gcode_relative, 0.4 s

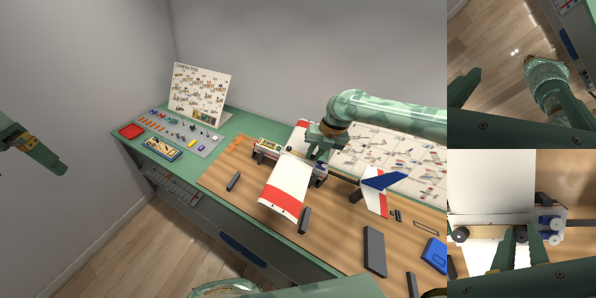R 464 -387 149, 1 -1 -100, -48 -88 0, 18. L 365 342 330, 0 0 -100, 0 -100 0, 110. Base. Head -8 46. Camera 150 -11 564, 69 -10 -72, -14 -99 0

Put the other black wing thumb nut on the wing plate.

T1 G91 G1 X0.2 Y-0.2 Z0.9 A0.2 B0.1 C-46.7 S0.0
